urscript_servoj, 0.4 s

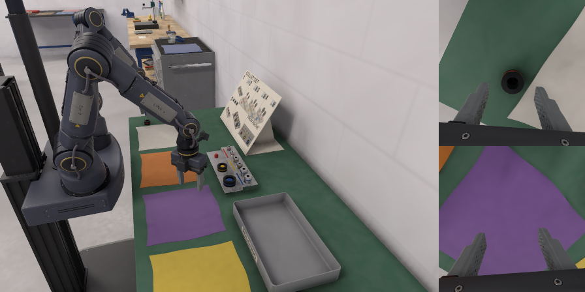R joints 0 21 -10 114 -23 45 -38, 401 -283 967, 1 0 -100, 70 -71 0, 64. L joints 39 15 -3 120 -25 29 2, 309 439 921, 8 3 -100, 42 -91 1, 56. Torso joints 562. Base. Camera 262 -1088 1596, 25 82 -51, 96 -29 0
servoj([0.0050, 0.3579, -0.1760, 1.9837, -0.4031, 0.7770, -0.6589]) # right
rq_move(106) # right
servoj([0.6888, 0.2579, -0.0501, 2.0920, -0.4386, 0.5107, 0.0390]) # left
rq_move(124) # left
set_torso([0.562])
set_base([0.000, 0.000, 0.0000])

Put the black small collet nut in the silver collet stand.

servoj([0.6850, 0.2704, -0.0557, 2.0961, -0.4469, 0.4951, 0.0488]) # left
